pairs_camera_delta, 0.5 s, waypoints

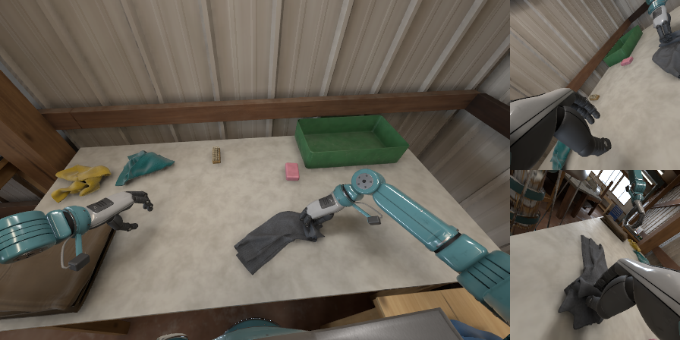R 188 178 644, -4 67 74, -100 3 -8, 0, tips 15 41 121, 17 58 124, 4 56 124. L -316 128 545, 12 48 87, -45 81 -38, 41, tips 15 -19 125, 21 -74 125, 4 -74 125. Base. Head -8 48. Camera 633, 0 -67 -74

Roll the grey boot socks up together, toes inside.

R: position x=+6 y=-23 z=-28 grip=-1 thumb thumb_x=+5 thumb_y=+27 thumb_z=-14 index index_x=+3 index_y=-22 index_z=-10 middle middle_x=+1 middle_y=-9 middle_z=-4 | L: position x=+1 y=+0 z=+0 grip=-1 thumb thumb_x=+0 thumb_y=+0 thumb_z=+0 index index_x=+0 index_y=+0 index_z=+0 middle middle_x=+0 middle_y=+1 middle_z=-1 | head pan=-0.1 tilt=+0.0
